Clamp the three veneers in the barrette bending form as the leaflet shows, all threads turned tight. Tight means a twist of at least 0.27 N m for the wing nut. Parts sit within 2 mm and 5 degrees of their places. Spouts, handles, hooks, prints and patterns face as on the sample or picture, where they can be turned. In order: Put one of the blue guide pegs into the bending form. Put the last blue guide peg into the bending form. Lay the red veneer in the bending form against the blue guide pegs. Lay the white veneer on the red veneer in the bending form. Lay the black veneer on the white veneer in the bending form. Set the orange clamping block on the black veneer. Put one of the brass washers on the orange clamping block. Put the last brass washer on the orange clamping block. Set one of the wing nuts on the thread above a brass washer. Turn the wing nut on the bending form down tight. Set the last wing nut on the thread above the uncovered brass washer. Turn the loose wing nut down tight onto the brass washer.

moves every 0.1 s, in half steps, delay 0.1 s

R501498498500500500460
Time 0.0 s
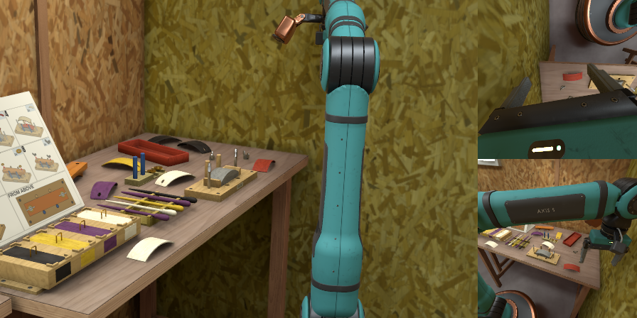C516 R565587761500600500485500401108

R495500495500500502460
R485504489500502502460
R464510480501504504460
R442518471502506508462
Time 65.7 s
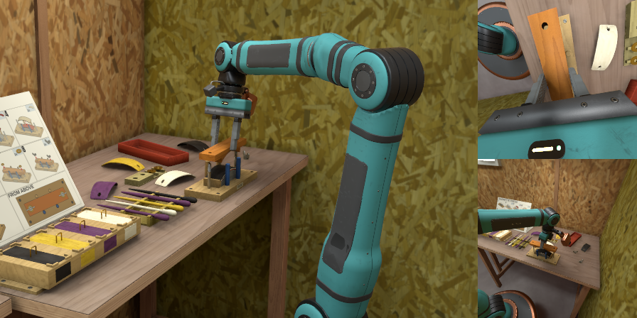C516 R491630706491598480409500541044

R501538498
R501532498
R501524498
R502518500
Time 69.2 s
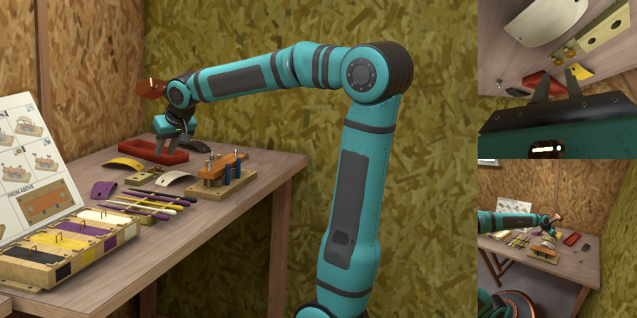C516 R449640730468583546418500443030

R499504502503496503500
hold
hold
hold
hold
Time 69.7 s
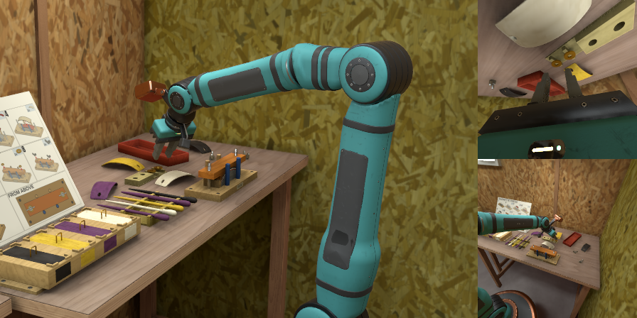C516 R449641731466582546419500441030

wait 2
R499506502
R494518510
R488532517
R485540522
R486534520
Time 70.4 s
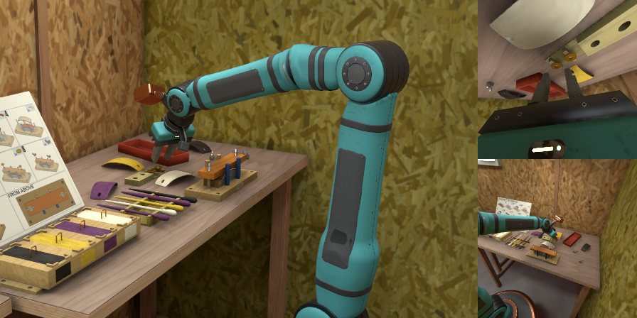C516 R447645733466582546419500441030

R491522514
R498510507
hold
R501498498502500500500
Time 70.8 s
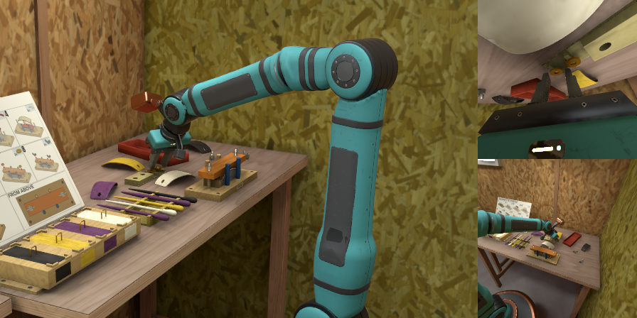C516 R445650736466582546419500442030

hold
R500498498502500500489
hold
hold
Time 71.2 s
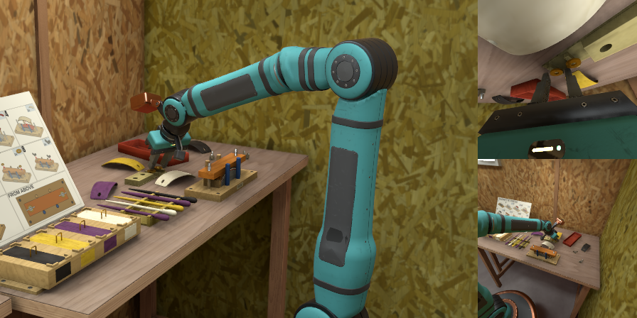C516 R445650736467582547419501442023

hold
R502498500500500502495
hold
hold
hold
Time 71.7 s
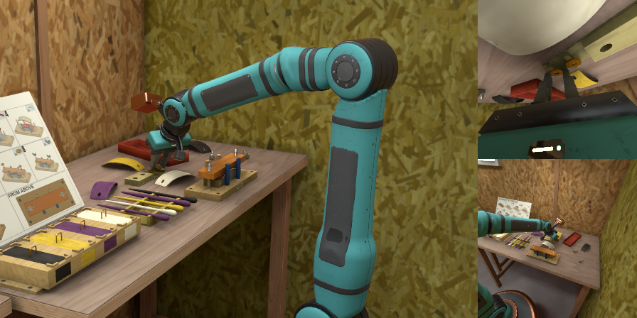C516 R445650736466581547419500442022

R501486498
R503470497
R506442499500502500500
R512420497
R526402496500502500500
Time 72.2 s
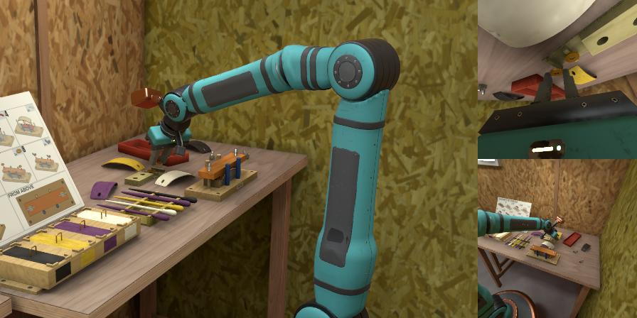C516 R446643736466581547419500442022

R547398491500504500500
R581420485500506500500
R608454478500508500500
R626482476500508500500
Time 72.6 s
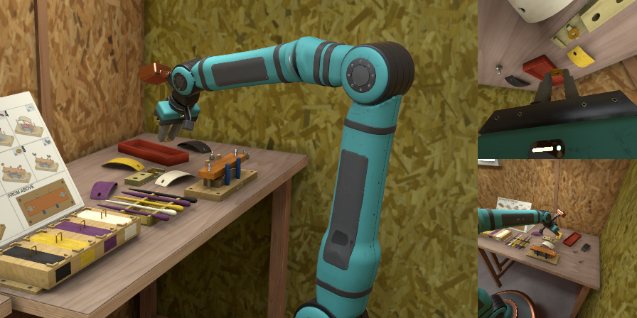C516 R456627734468582548417500444022

R630494475500508500500
R630502475500508498500
R626506476500508498500
R616512478500506498500
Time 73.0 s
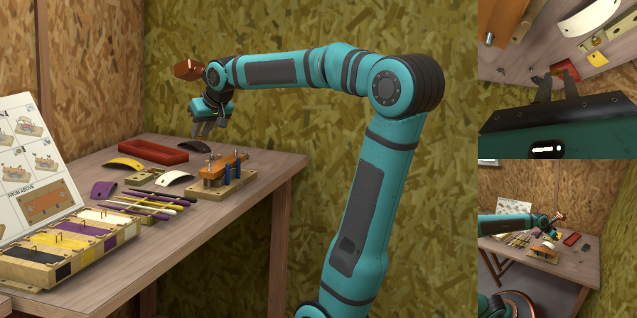C516 R480626730470582549414499448022

R601514482501506498500
R575512486
R549510490
R524506496
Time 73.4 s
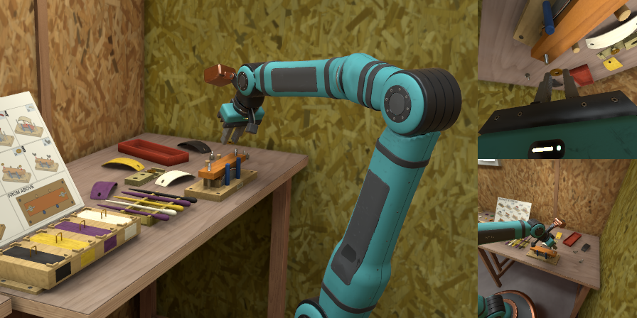C516 R497629727472581551413500451022

hold
hold
R502498500
hold
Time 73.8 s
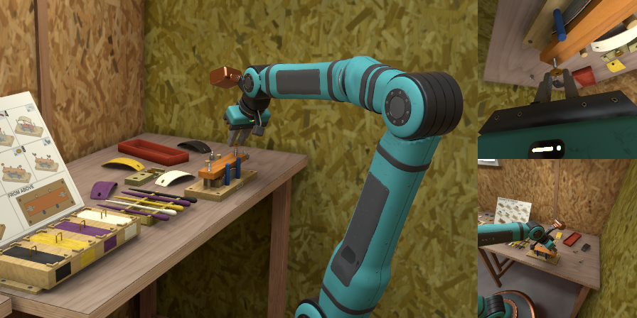C516 R499629726472582551413501451022

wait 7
R502504501
R502510501
R502514501
R502516500
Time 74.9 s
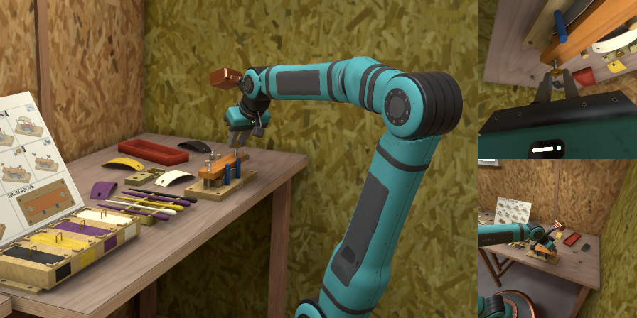C516 R499631727472582551413501451022

R502518500
R502518500
R502516500
R502512500
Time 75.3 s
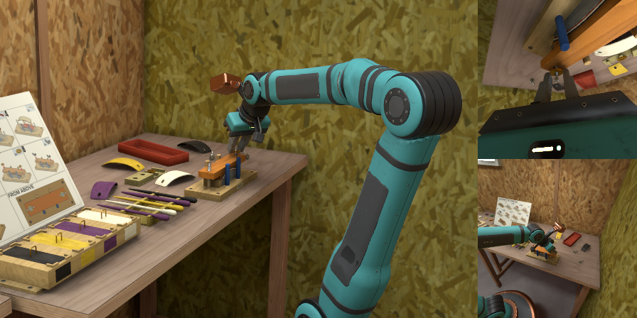C516 R499635727472582551413501451022

hold
R502502500
hold
hold
hold
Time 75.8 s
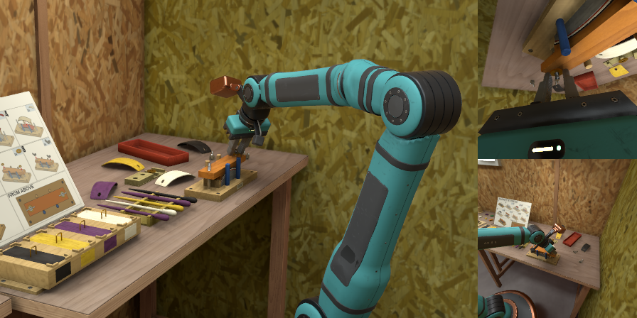C516 R499636727472582551413501451022

R500498500500500500510
hold
hold
hold
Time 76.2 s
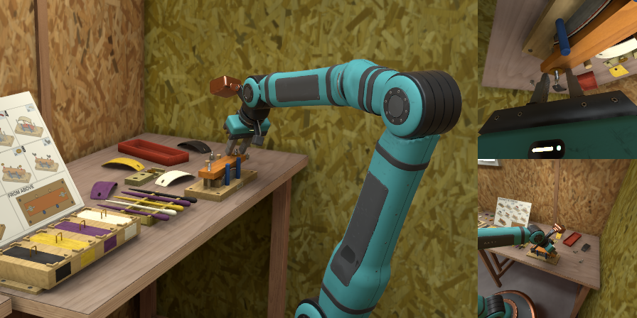C516 R499636727472582551413501451032

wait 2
R504488499
R503476497
R493454496
R476442493500502500500
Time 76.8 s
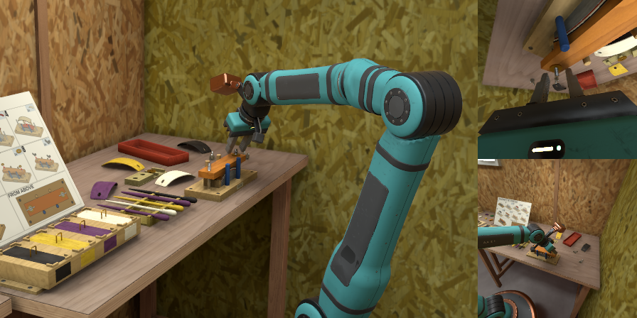C516 R498630726472582551413501451032

R439454494
R406476494498504500500
R383494493
R377500492498504500497
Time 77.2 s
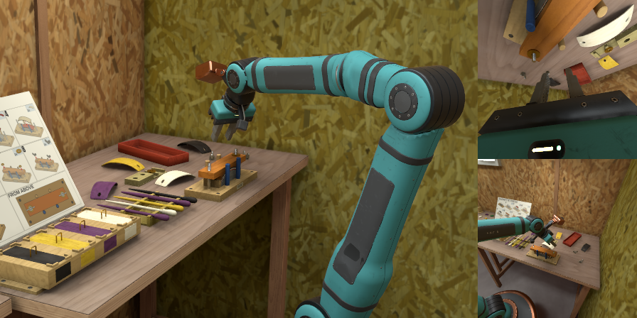C516 R480626725474582551412501453032

R377504492500504502500
R377510492500504502500
R383526493500504502500
R393544493
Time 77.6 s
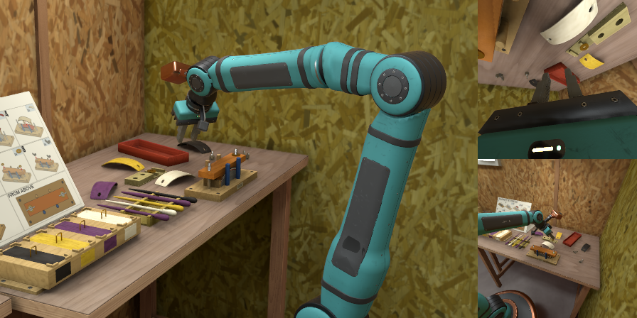C516 R460628724475582552410501456029

R412558494499502502500
R433560495
R456548496
R474530496
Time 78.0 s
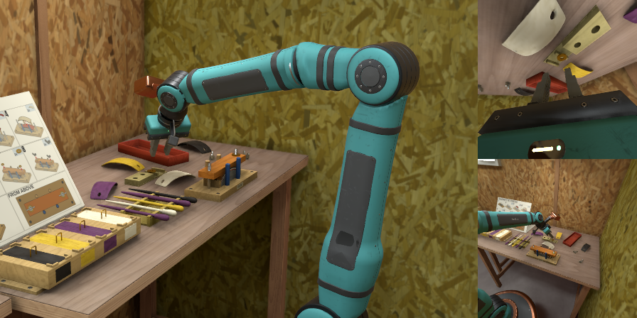C516 R445640723475582551410500457029

R489514496
hold
hold
hold
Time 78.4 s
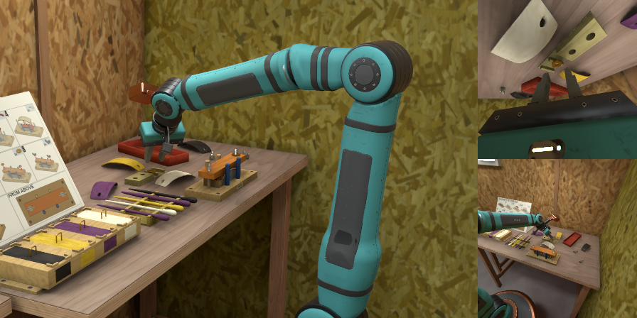C516 R444641722475582551410500457029

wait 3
R499506504
R496518509
R492532518500502498500
R491538523
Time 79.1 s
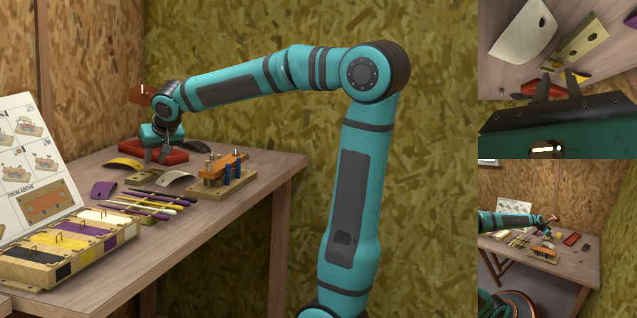C516 R443645725476582551410500457029

R491534521
R495522514
R497510505
hold
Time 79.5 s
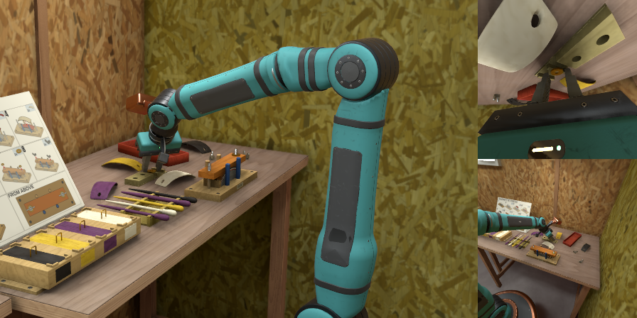C516 R442650728476582551410500457029

hold
R502498500
R502498500500500500490
hold
hold
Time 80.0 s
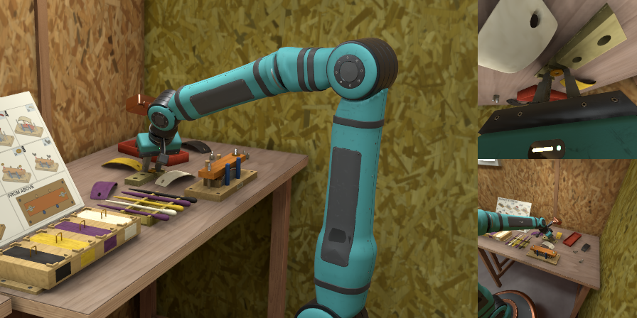C516 R442650728476582551410500457023

hold
R501498498500500502494
hold
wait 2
R502488500
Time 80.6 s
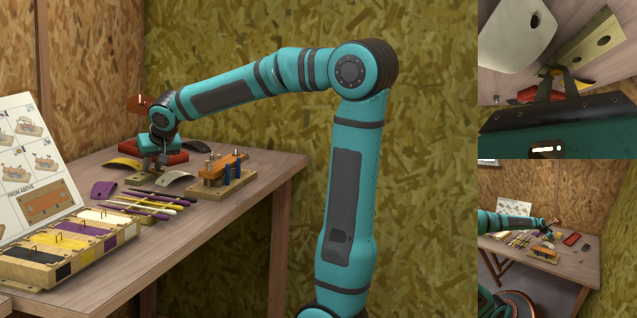C516 R442650728476582551410500457023

R501476498
R503452497500498500500
R504434493500496500500
R512412489502492500500
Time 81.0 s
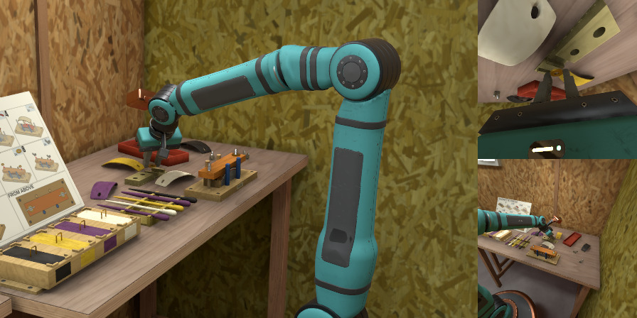C516 R442643727475582551410500456023

R520402479500490500500
R542414459500486500500
R561440438500480500500
R576468424500476500500
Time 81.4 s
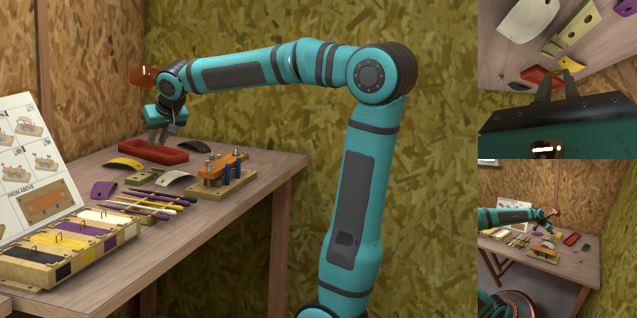C516 R449628721471582549414500448023

R583488418500476500500
R583498418500476500500
R583500418500476500500
R583502418500476500500
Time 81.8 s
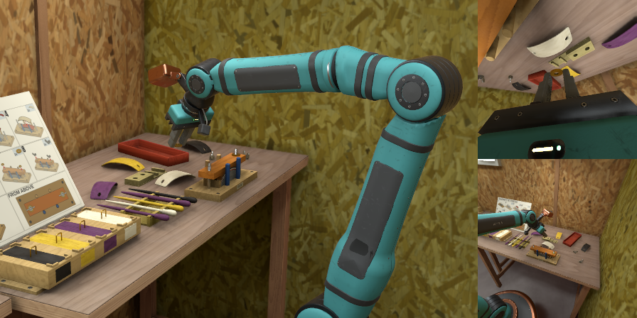C516 R464627706463582544424500435023

R582506421498478500500
R573510429498482500500
R560512442498486499500
R544512459500490498500
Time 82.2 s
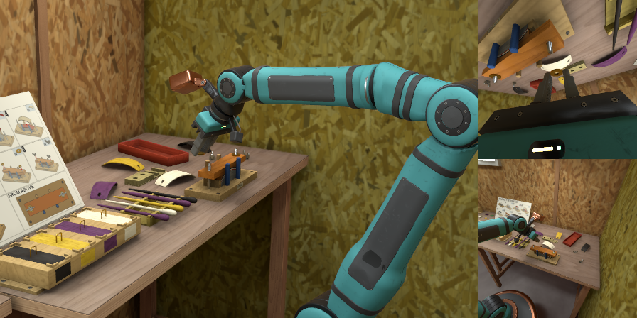C516 R479629691458582538433500426023

R527508475500494498500
R514504488500496500500
R505500497
hold
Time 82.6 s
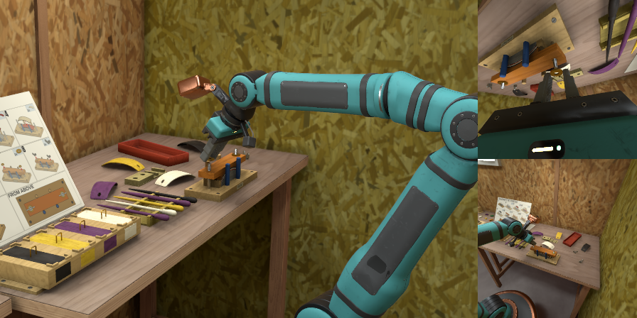C516 R482630689457582537435500424023

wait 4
R499500502
hold
hold
hold
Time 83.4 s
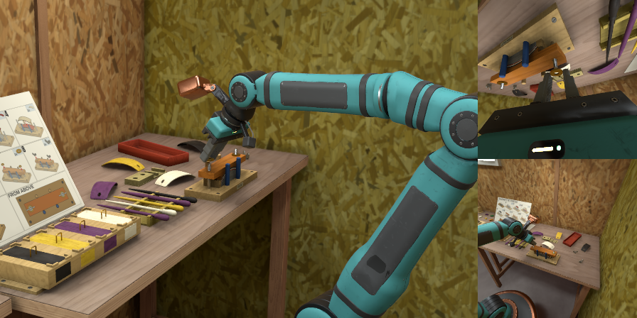C516 R481630689457582537435500424023

R502498500
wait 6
R502504500
R502510500
R502514500
R500516502
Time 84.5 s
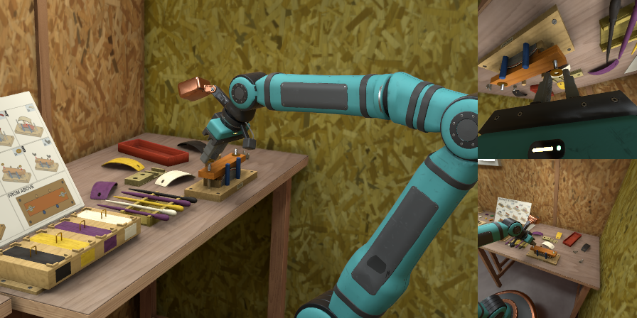C516 R481632689457582537435500424023

R500518502
R500518500
R502514500
R502512500
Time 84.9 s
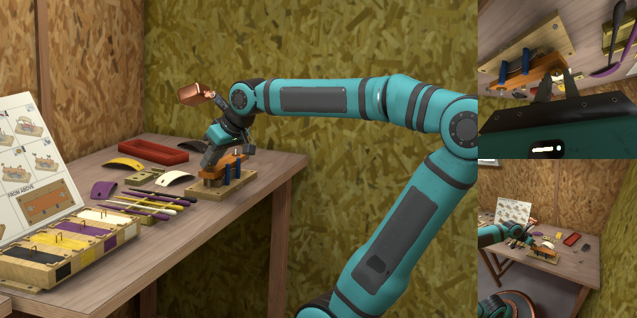C516 R481635689457582537435500424023

hold
hold
hold
R500500500500500500510
R500500500500500500509
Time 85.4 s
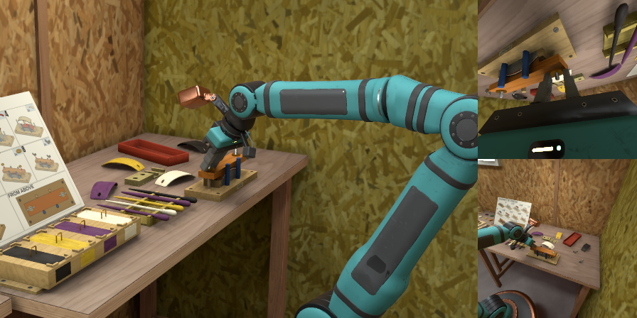C516 R481636689457582537435500424031

hold
hold
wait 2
R502488500
R504474501
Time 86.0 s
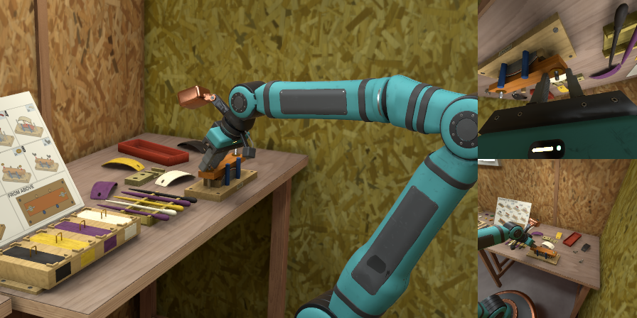C516 R481635689457582537435500424032

R509454510498500499500
R512442526497502497500
R521456561492506492500
R529480594486508485500
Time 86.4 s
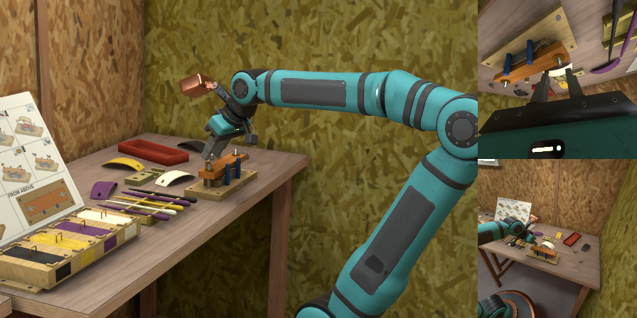C516 R484626695460585535433500426032

R534500617483510481500
R537504621483510481496
R539504620484510483500
R539502620484508483500
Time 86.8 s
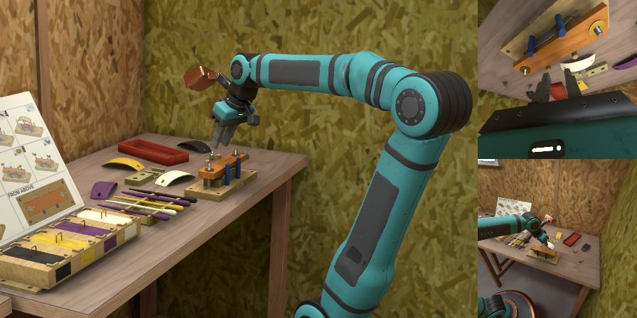C516 R491627718472592527429499430028

R540502622484508483500
R539502620484510483500
R539502620484510483500
R539502618484510483500
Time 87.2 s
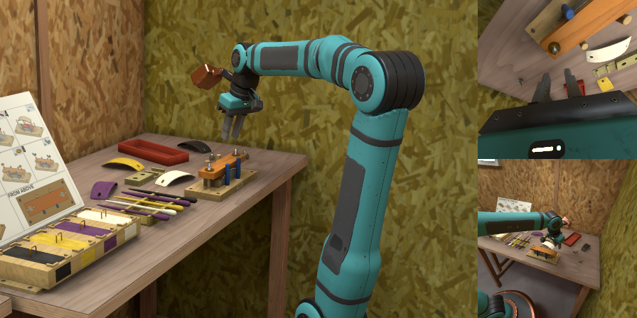C516 R497627740483597518425499434028

R539504618481510482500
R538508616481510482500
R535522613482510484500
R533538603485508487500
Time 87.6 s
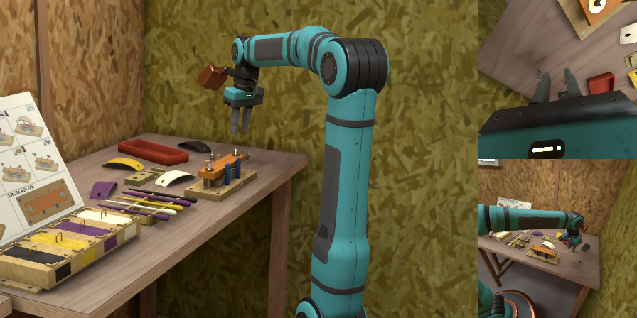C516 R503629760493600507421499438028

R529550586489506488500
R522554567492504492500
R517542545494504493500
R510530526
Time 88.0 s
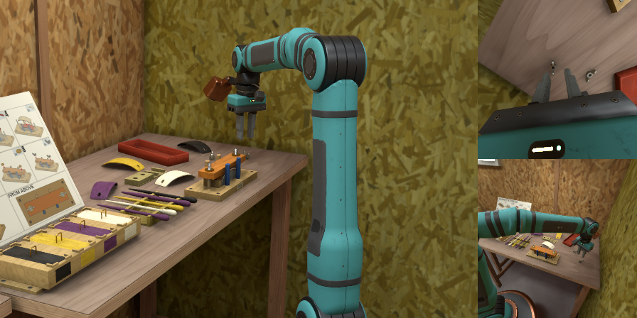C516 R507639774499600500419500441028

R505512511
R502502501500500500500
hold
hold
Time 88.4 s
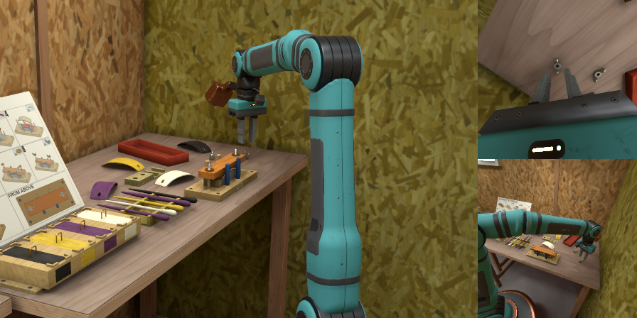C516 R508641776500600499419500441028

R501498498
hold
hold
R503496495
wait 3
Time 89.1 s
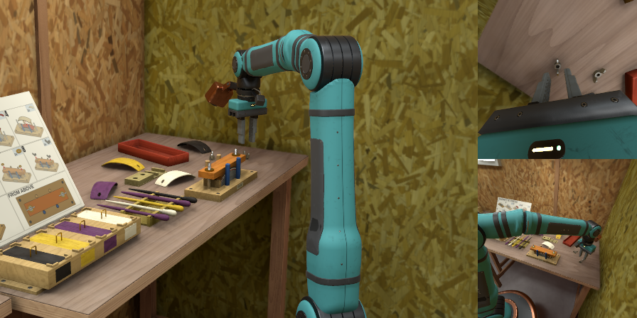C516 R508641775500600499419500441028

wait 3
R501504498
R500514498
R500530498
R500542498
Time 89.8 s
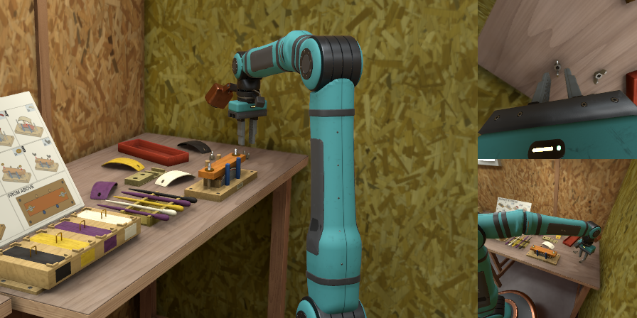C516 R508644775500600499419500441028

R501544498
R501538498
R501528498
R501518498
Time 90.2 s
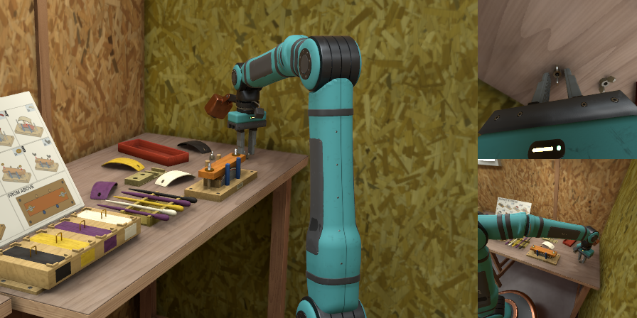C516 R508652775500600499419500441028

R501508498
R501502498
hold
R501498498502500500472
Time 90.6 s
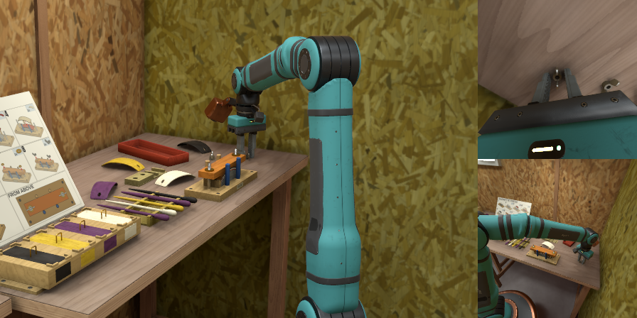C516 R508653775500600499419500441028

hold
hold
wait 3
R501484498
R501470498
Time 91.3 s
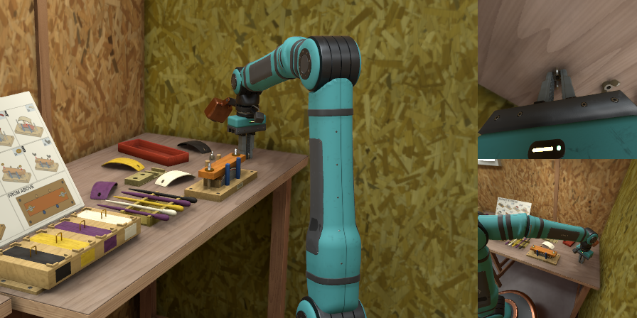C516 R508653775500600500419500441014

R501444494
R500420492
R498396482
R496388468
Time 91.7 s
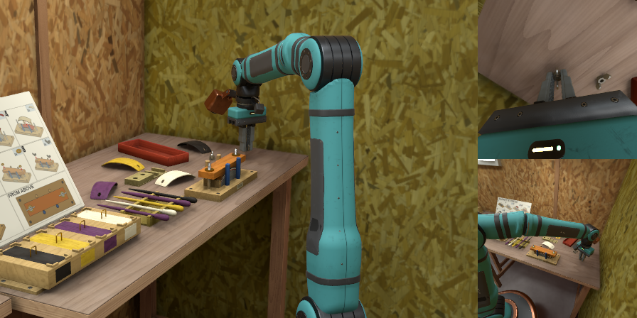C516 R508640774500600500419500441014

R490408434
R487438402
R482470381
R480488373
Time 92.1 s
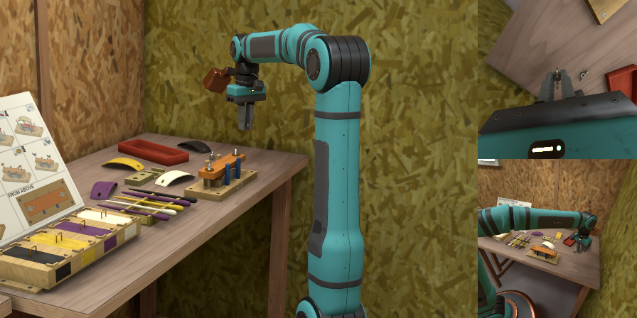C516 R505627758501600501419501441014

R480500373
R480504375499498502500
R483508385
R485512401
